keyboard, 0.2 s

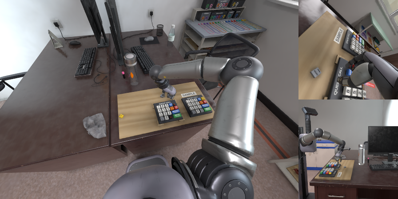R 114 497 367, -10 99 2, 98 10 -20, 20, tips 13 16 104, 13 61 105, 6 37 62, -8 34 54. Base. Camera 572, 0 82 57, 100 0 0

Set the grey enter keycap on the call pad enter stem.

> a10 f25 w22 i1 e4 j2 z3 index 0 1 0
